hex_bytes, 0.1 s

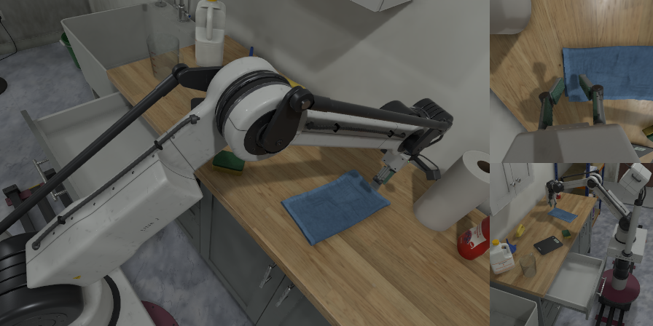R 477 661 530, 0 100 0, -79 0 -62, 32. Base. Camera 1633, 9 76 65, 99 -11 0

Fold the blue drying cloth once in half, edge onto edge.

8027F384D7FF7FF824BDF800800800
